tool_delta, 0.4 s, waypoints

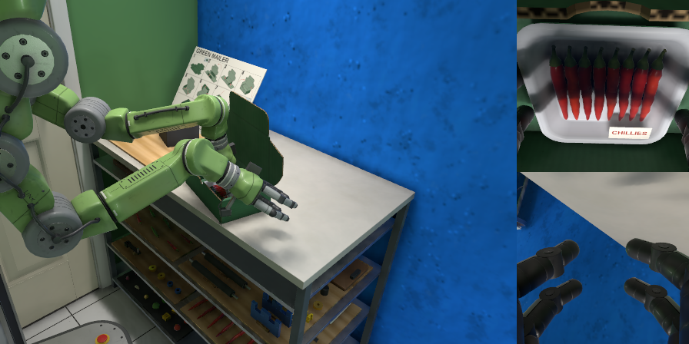R 95 541 797, 83 54 11, -28 24 93, 36, tips 19 -26 147, 18 26 147, -18 26 147, -18 -26 147. L -55 614 986, 18 98 11, -52 0 85, 126, tips 18 75 147, 18 -67 146, -18 -68 146, -18 72 146. Base. Camera 1459, 3 49 87, 100 -6 0

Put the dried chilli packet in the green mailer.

R500500500500500500501t500500500i500500500m500501500r500500499 L487506423500501495501t500510494i500483495m500485495r500511495 B500500500
